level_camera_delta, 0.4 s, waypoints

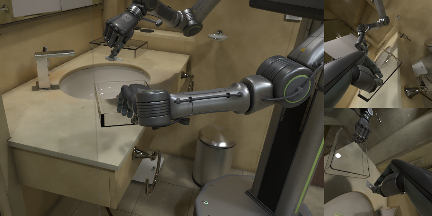R -165 309 1045, -41 91 -5, -29 -19 -94, 0, tips 18 45 150, 20 64 150, 8 52 79, -12 50 70, -26 48 64. L -55 411 744, -31 84 44, 5 47 -88, 1, tips 18 -45 147, 25 -65 149, 4 -63 149, -14 -62 144, -33 -61 130. Camera 1294, 3 45 89, 100 -7 0

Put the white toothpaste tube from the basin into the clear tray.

R551521354518474492500t500513496i501490497m500500500r500500500l500500500 L500499500502500501499t503468485i499516493m500504498r501510495l500499500
